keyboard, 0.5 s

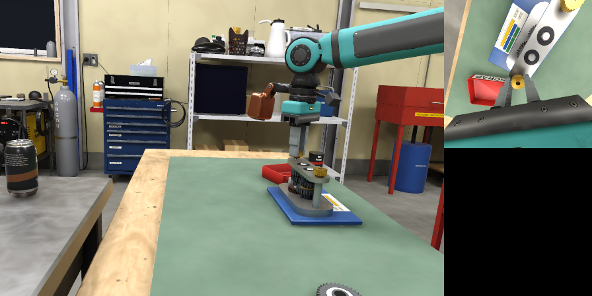R 194 170 817, 0 100 0, -65 0 -76, 25. Camera 1098, 1 21 98, 100 -5 0

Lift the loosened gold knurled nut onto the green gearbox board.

> i1 q59 x25
